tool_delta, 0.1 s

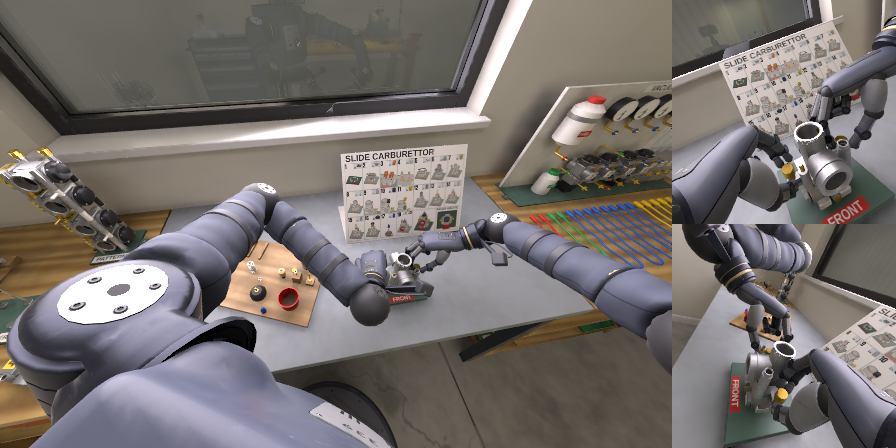R 229 548 332, -32 93 -17, -90 -24 35, 19, tips 14 30 124, 23 63 125, 5 63 125, -9 41 58, -22 41 52. L 129 549 315, 32 91 26, 8 24 -97, 23, tips 16 -28 124, 24 -66 125, 6 -66 125, -10 -40 62, -22 -40 57. Base. Head 32 48. Camera 633, 0 74 67, 100 0 0

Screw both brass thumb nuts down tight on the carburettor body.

R500500501500500500499t500501500i500499500m500499500r500499506l501499505 L500500500500500500499t499499500i500501500m500502500r500500503l501501503
